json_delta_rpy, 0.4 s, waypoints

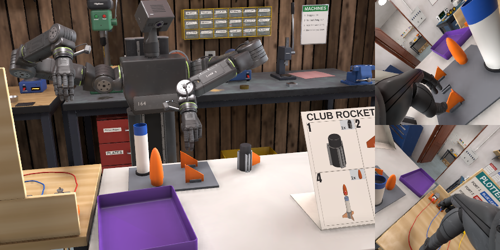R 439 -316 286, 0 0 -100, 100 0 0, 81, tips 13 -10 103, 18 89 104, 3 90 105, -11 90 102, -24 88 86. L 486 50 85, 9 -1 -100, -99 9 -9, 25, tips 12 -20 104, 20 -58 105, 5 -58 105, -8 -34 55, -18 -33 49. Base. Camera 1682 -209 533, -94 20 -29, 22 97 -3

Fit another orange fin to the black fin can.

{"right": {"position": {"x": 0.2, "y": 0.0, "z": -0.1}, "rotation": {"roll": -0.1, "pitch": 0.0, "yaw": 0.0}, "thumb": {"thumb_x": -0.1, "thumb_y": 0.1, "thumb_z": 0.0}, "index": {"index_x": 0.0, "index_y": -0.1, "index_z": 0.0}, "middle": {"middle_x": 0.0, "middle_y": -0.1, "middle_z": 0.0}, "ring": {"ring_x": 0.0, "ring_y": -0.1, "ring_z": 0.0}}, "left": {"position": {"x": 0.7, "y": 1.4, "z": -46.2}, "rotation": {"roll": -0.3, "pitch": 0.5, "yaw": 0.0}, "grip": 0.31, "thumb": {"thumb_x": -0.1, "thumb_y": -0.1, "thumb_z": -0.2}, "ring": {"ring_x": 0.0, "ring_y": 0.0, "ring_z": -0.5}, "little": {"little_x": -0.1, "little_y": -0.2, "little_z": -0.5}}, "base": {"forward": 0.0, "left": -0.1, "turn_left": 0.0}}
